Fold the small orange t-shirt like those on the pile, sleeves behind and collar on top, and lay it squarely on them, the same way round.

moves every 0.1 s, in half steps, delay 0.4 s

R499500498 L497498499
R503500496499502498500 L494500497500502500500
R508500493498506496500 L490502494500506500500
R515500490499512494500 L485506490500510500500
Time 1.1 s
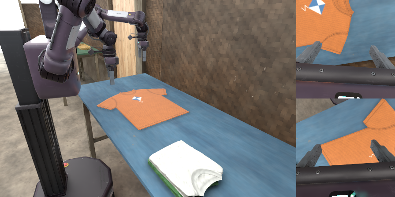C526 R452587483500600500471500596110e446493408 L490582583500600500471500596110e414507578

R523502488498518492500e519512501 L479510486500514500500
R530504484497524490500e523514504 L473510485500518500500
R537504480496528489500e511504508 L470512482500522500500
R541504480496528489500e503496510 L467516482500524500500
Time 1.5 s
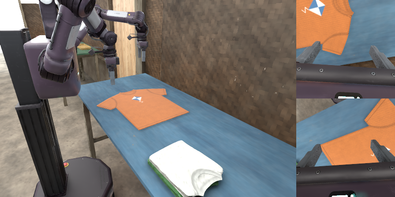C526 R454587482502600499474501597110e446493408 L489582583500600500474500597110e414507579

R539504479496528489500 L465516482500524500500
R539504479495528487500 L465516482500524500500
R540504478495530487500 L466514480500524500500
R540504478495530487500 L466514480500524500500
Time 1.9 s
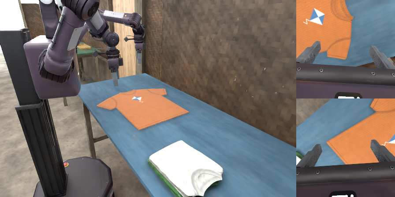C526 R461588478509600496493505600110e448494408 L484585579500600500489500599110e409507582

R540504478495528487500 L467516482500524500500
R539504479495528487500 L467514482500524500500
R539504479495528487500 L467514482500524500500
R539504476495528487500 L467516482500524500500e483500507
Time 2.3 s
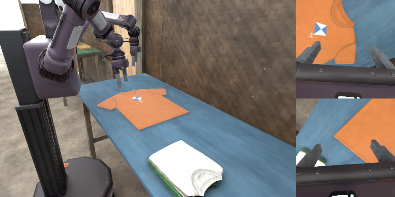C526 R471589474516598489517508598110e448493410 L476589575500600500508500600110e403507586

R539502476497530486500 L466516480500524500500e484500504
R538504477495530487500 L466514480500524500500
R539504479496528489500 L467514482500524500500
R538504477496528489500e502496529 L467516482500524500500e490520519
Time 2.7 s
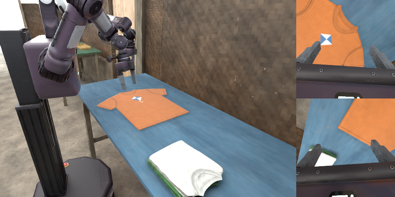C526 R480590469522596481538509592110e450493414 L469593572500600500526500596110e398508589

R538504477495528487500e498494533 L467516482500524500500e493524520
R537502480495528487500 L467516482500524500500
R538502477495530487500 L467514482500524500500
R535502476496526489500 L470512482500522500500
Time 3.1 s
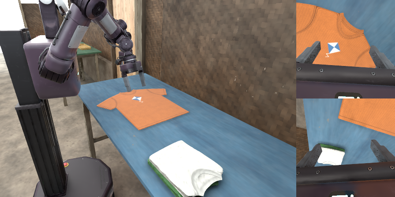C526 R489591465526593473559507580110e451494418 L462597568500600500544500590110e393509591

R530502479497522490500 L473512483500518500500
R522502486498518492500 L477510487501516502500
R515502490498514492500 L484506491501512502500
R510500492 L490502494500506500500
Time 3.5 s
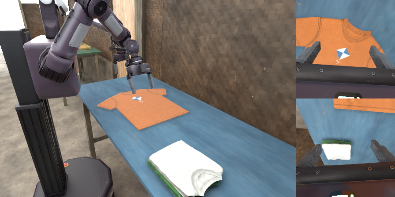C526 R498592460527589463576504565110e452494425 L455600564501600500560500580110e390512595

R503500496499502498500 L495500496
hold
hold
hold
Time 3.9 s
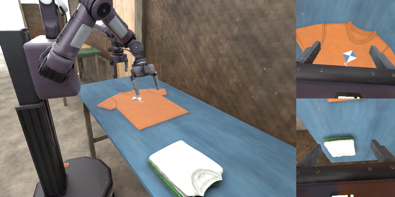C526 R503593458527587458584500555110e454496428 L451603562500600501568500573110e388514596

hold
R498498496
R497498495 L498498496
L497496495
hold
L497498499
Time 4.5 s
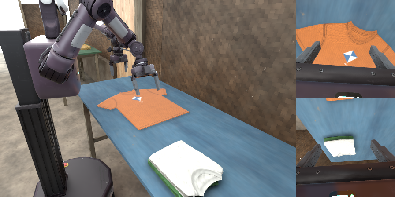C526 R503593458527586458584500554110e455496429 L451603562500600500568500573110e388514597

hold
R497502499501500502496 L499500498500500500496
R498510501504500503500 L495506496500502500500
R501520502506500503489 L494514494500504500488
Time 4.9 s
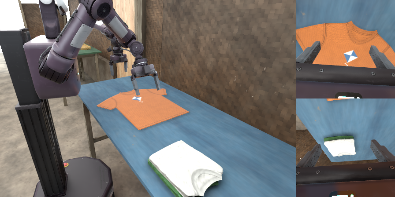C526 R503593457527586458584500554110e454496428 L451602561500600500568500573110e388514597

R502532504510500506500 L491524491500506500500
R503542505514500508490 L490532490500508500478e514524513
R504550507517500511500 L488538491500510500500
R503554510520502512491 L488540491500510500490
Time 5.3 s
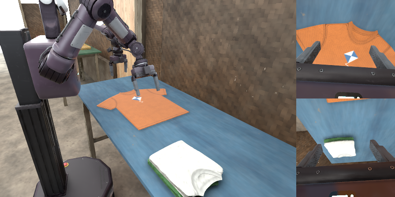C526 R503594458526587459584500554106e455496428 L451603561500600500569500573110e388514597

R501556511519500510500e536540469 L490542490500510500500e516524509
R500556509519500510490e539550463 L490542490500512500490e518532513
R502554508520500512500e540558460 L489542492500512500500e516528509
R502554508518500513491e535560460 L492542493500510500490e518526508
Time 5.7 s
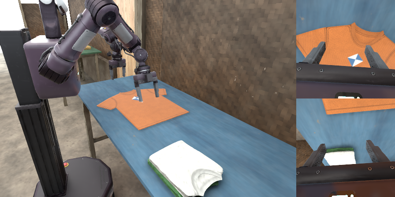C526 R504604460519593469584501554082e460501424 L449611560500600500574500568081e390518599

R499554507517500511500e532562462 L492544493500510500500e519526506
R498556505519500510490e527564462 L493544495500510500492e517530507
R498554505519500510500e523564462 L493544495502510499500e516536509
R497552506517500511500e519562469 L495542496501508497500e515536507
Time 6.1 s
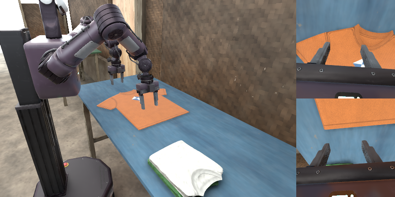C526 R504617462510598483584500554063e468511415 L447621558500600500579500561061e393524601

R497550504510500506500e517556481 L496538497e514528504
R498544501505500502500e515546494 L497534499e513528502
R500532500e510530501 L497526499e511526503
R500520500e507516505 L497518499500500500500e508520502
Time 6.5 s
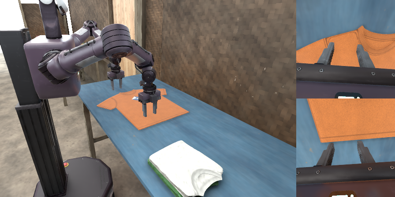C526 R504630464502600496584500554051e474525407 L445631557500600500584500555050e397531603

R497508499
R497502499
hold
hold
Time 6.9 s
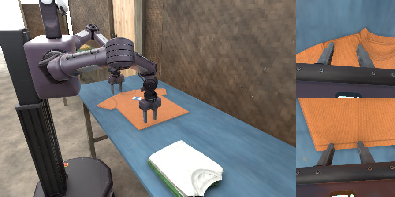C526 R505638464500600500584500554051e477534404 L445638557500600500584500554050e399537604

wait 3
R498498501
hold
hold
L499500498
R499502498 L499504498
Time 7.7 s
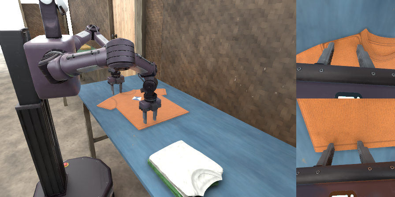C526 R505639464500600500584500554051e477535404 L445639557500600500584500554050e399538605

R499506498 L499506498
R499508498 L498508501
R499510498 L498512501e504516503
R499512498 L500512500e505522502
R499512498 L500512500e505518502
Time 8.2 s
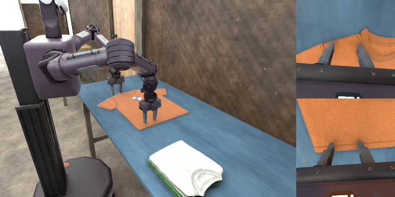C526 R505640464500600500584500554051e477535404 L445640557500600500584500554050e399538605

R498510496 L500510500
R499508498500500500497 L497508499
R499506498500500500496
R499504498500500500509
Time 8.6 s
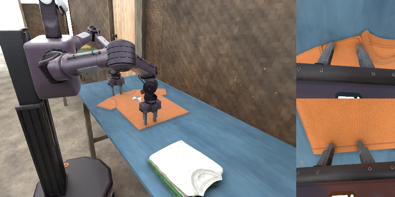C526 R505642464500600500584500554051e478536405 L445642557500600500584500554050e400541605

hold
hold
hold
R498506496
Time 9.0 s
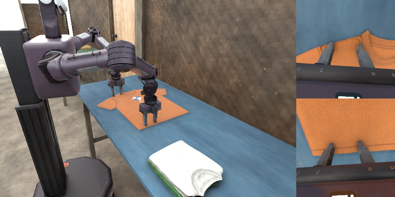C526 R505643464500600500584500554049e478537405 L446643557501600500584499554050e400543605

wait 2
R498504496498500501496 L497506499500500500496
hold
R498506496500500500495 L497504499501500502496
hold
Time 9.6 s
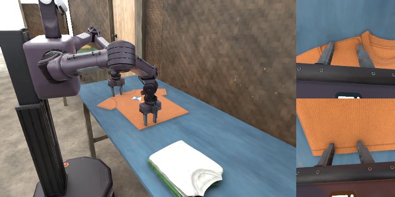C526 R505643464500600501584500554049e478537405 L446643557500600500584500554050e400543605

R498504496 L497504499500500500500
hold
R498504496500500500496 L497504499500500500495
hold
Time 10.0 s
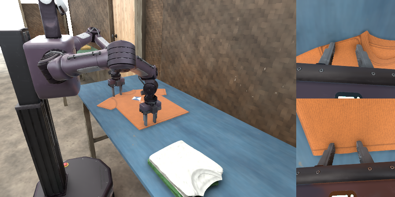C526 R505643464500600500584500554045e478537405 L446643557500600500584500554046e400543605

hold
hold
R499504498500500500495 L497504499501500502495
hold
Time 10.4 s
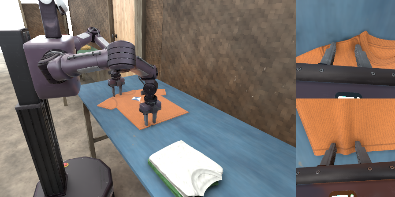C526 R505643464500600500584500554041e478537405 L446643557501600500584500554041e400543605

L497504499500500500500
hold
R496504497498500501495 L497504499500500500495
hold
hold
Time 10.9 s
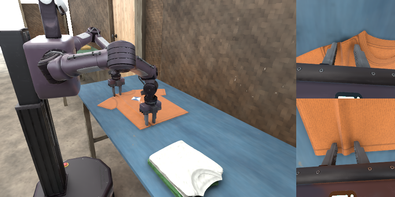C526 R505643464500600501584500554036e478537405 L446643557500600500584500554037e400543605

hold
R497504499500500500495 L497504499500500500495
hold
hold
hold
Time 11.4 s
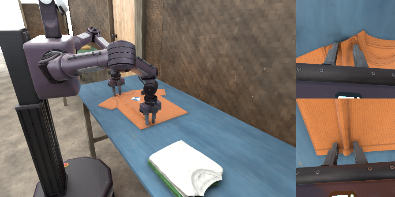C526 R505643464500600500584500554032e478537405 L446643557500600500584499554032e400543605

R496504497500500500496 L498504501501500502495
hold
L497504499
hold
R499504498500500500495 L497504499500500500495
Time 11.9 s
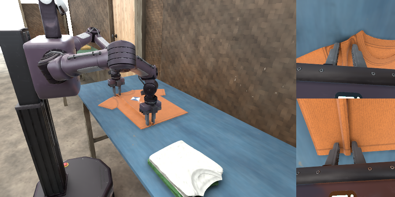C526 R505643464500600500584500554027e478537405 L446643557501600500584499554027e399543605

hold
hold
hold
R496504497500500500495 L497504499500500500495
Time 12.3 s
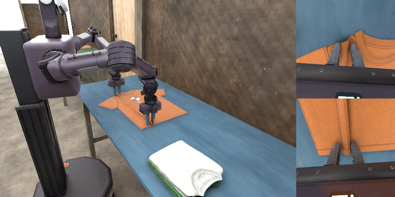C526 R505643464500600500584500554023e478537405 L446643557500600500584500554023e400543605

hold
hold
hold
R499504498500500500496 L497504499501500502496
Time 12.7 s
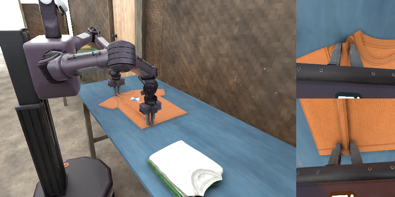C526 R505643464500600500584500554014e478537405 L446643557501600500584499554013e400543605

hold
R499504498500502500497
hold
L497504499498498501497
hold
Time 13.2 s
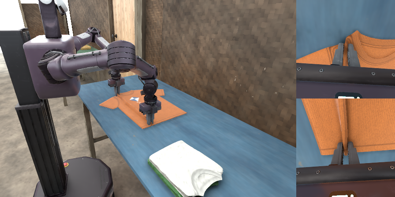C526 R505643464500600500584500554010e478537405 L446643557500600501584499554009e400543605

L497504499500500500503
hold
L497504499500500500495
hold
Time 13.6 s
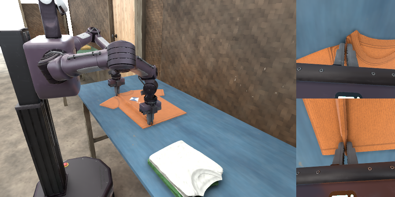C526 R505643464500600500584500554006e478537405 L446643557500600500584500554005e400543605

hold
hold
hold
hold
hold
